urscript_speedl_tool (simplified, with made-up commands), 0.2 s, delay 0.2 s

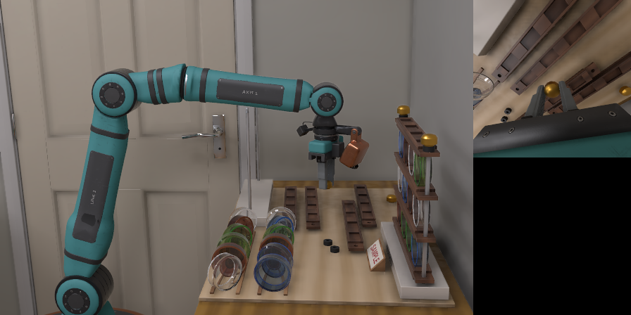R 224 457 1590, 0 100 0, 58 0 81, 28. Camera 560, -1 23 97, 100 3 0

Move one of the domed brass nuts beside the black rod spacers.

speedl(in_tool([-0.090, -0.253, -0.042, 0.00, 0.00, 0.00]), a=5)
rq_move(253)
